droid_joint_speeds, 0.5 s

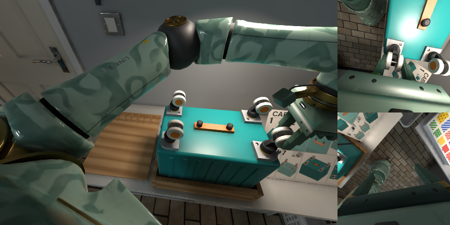R joints 117 -23 67 96 -2 159 29, 415 -391 500, 0 0 -100, 0 -100 0, 110. L joints 110 0 -91 75 139 -113 51, 478 -58 336, 0 0 -100, 88 48 0, 37. Torso joints 306. Base. Head 38 45. Camera 143 50 624, 56 43 -71, 61 -79 0

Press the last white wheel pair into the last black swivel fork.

[0.00, 0.01, 0.00, -0.02, 0.00, 0.01, 0.01, 0.00, -0.10, 0.00, -0.03, 0.02, -0.12, 0.07, -0.03, 1.00, 0.000, 0.000, 0.000, 0.000, 0.00, 0.00]
